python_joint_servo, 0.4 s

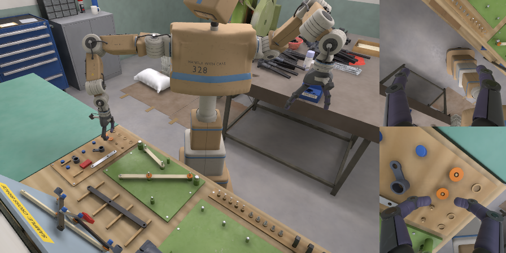R joints 72 97 -121 106 -41 -10 -76, 141 -553 33, 0 0 -100, -99 16 0, 39, tips 0 -28 130, 0 28 131. L joints 142 14 -146 71 -75 58 -141, 446 308 434, 0 0 -100, 0 -100 0, 126, tips 0 75 146, 0 -74 147. Torso joints 596. Base. Camera 1171 -162 900, -79 4 -61, 3 100 3
right.servo_j([1.260, 1.686, -2.117, 1.853, -0.720, -0.178, -1.331])
right.gripper.move(0.039)
right.move_thumb(0.000, -0.028, 0.130)
right.move_index(0.000, 0.028, 0.131)
left.servo_j([2.471, 0.247, -2.553, 1.231, -1.302, 1.020, -2.467])
left.gripper.move(0.126)
left.move_thumb(0.000, 0.075, 0.146)
left.move_index(0.000, -0.074, 0.147)
torso.move(0.596)
base.move(0.000, 0.000, 0.000)

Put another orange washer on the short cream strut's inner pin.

right.servo_j([1.234, 1.655, -2.149, 1.832, -0.660, -0.180, -1.325])
right.move_index(0.000, 0.027, 0.131)
